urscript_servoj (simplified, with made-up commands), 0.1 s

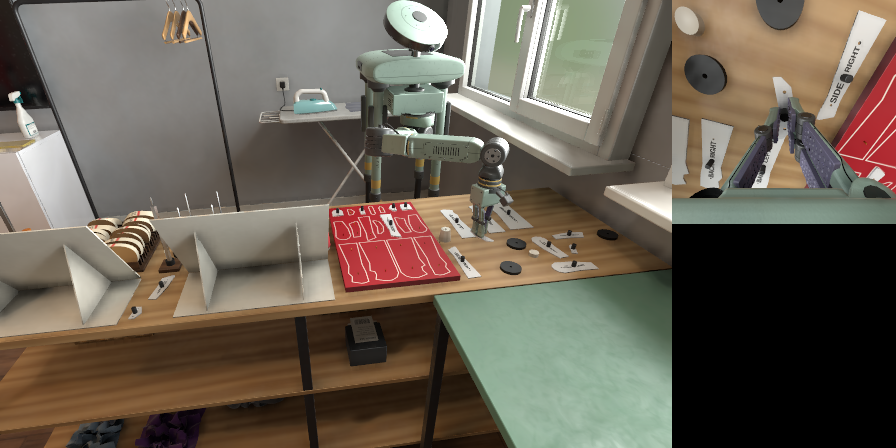R joints 41 103 -86 97 -77 92 38, 741 77 70, 1 0 -100, 33 -94 0, 9. Torso joints 553. Base. Camera 1706 -427 666, -87 5 -49, 8 100 -4
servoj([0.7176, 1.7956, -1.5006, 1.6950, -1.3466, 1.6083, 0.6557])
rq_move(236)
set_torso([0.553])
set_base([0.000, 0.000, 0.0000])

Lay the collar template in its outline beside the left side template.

servoj([0.8019, 1.8140, -1.4253, 1.7306, -1.3043, 1.6759, 0.3557])
rq_move(255)
